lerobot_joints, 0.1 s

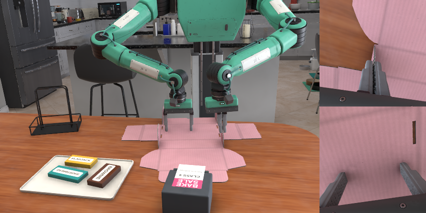R joints 60 39 -95 101 61 -72 69, 500 -170 15, 0 0 -100, -1 -100 0, 92. L joints 71 7 -96 64 74 -78 60, 644 -9 69, 0 6 -100, -2 -100 -6, 2. Torso joints 705. Base. Camera 1712 -164 542, -94 -6 -33, -5 100 -5
{"right_j1.pos": 60.2, "right_j2.pos": 38.8, "right_j3.pos": -95.5, "right_j4.pos": 100.9, "right_j5.pos": 61.2, "right_j6.pos": -71.7, "right_j7.pos": 68.6, "right_grip.pos": 83, "left_j1.pos": 71.2, "left_j2.pos": 6.6, "left_j3.pos": -96.1, "left_j4.pos": 63.9, "left_j5.pos": 74.3, "left_j6.pos": -77.7, "left_j7.pos": 59.7, "left_grip.pos": 2, "t1.pos": 705.3, "forward.pos": 0.0, "left.pos": 0.0, "turn_left.pos": 0.0}

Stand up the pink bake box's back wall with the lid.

{"right_j1.pos": 59.5, "right_j2.pos": 38.4, "right_j3.pos": -95.9, "right_j4.pos": 99.7, "right_j5.pos": 60.4, "right_j6.pos": -70.8, "right_j7.pos": 68.4, "right_grip.pos": 84, "left_j1.pos": 71.6, "left_j2.pos": 7.0, "left_j3.pos": -96.5, "left_j4.pos": 66.0, "left_j5.pos": 73.3, "left_j6.pos": -78.1, "left_j7.pos": 61.7, "left_grip.pos": 5, "t1.pos": 704.3, "forward.pos": -0.1, "left.pos": 0.0, "turn_left.pos": 0.0}
